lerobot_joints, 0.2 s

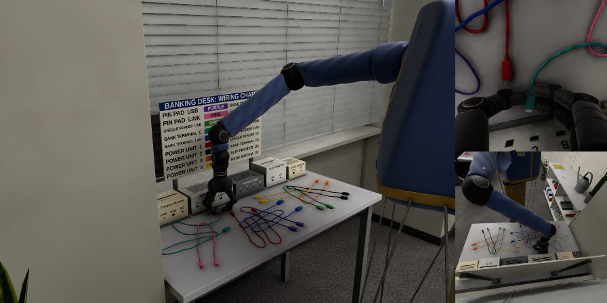R joints 83 28 -116 84 -60 -7 99, 810 -182 2, 5 -3 -100, 67 74 1, 8, tips 0 -18 158, 15 11 159, -15 15 160. Torso joints 856. Camera 118 1081 721, 44 -85 -29, -89 -45 -2
{"j1.pos": 82.8, "j2.pos": 27.9, "j3.pos": -116.5, "j4.pos": 84.1, "j5.pos": -59.8, "j6.pos": -7.1, "j7.pos": 99.3, "grip.pos": 5, "thumb_x.pos": 0.0, "thumb_y.pos": -17.7, "thumb_z.pos": 157.9, "index_x.pos": 15.2, "index_y.pos": 10.6, "index_z.pos": 158.8, "middle_x.pos": -15.2, "middle_y.pos": 14.9, "middle_z.pos": 159.9, "t1.pos": 855.9}

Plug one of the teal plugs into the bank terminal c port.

{"j1.pos": 83.4, "j2.pos": 27.9, "j3.pos": -116.9, "j4.pos": 84.6, "j5.pos": -59.8, "j6.pos": -6.8, "j7.pos": 99.6, "grip.pos": 0, "thumb_x.pos": 0.0, "thumb_y.pos": -3.8, "thumb_z.pos": 149.9, "index_x.pos": 15.2, "index_y.pos": 0.1, "index_z.pos": 153.3, "middle_x.pos": -15.2, "middle_y.pos": 3.2, "middle_z.pos": 153.9, "t1.pos": 859.1}
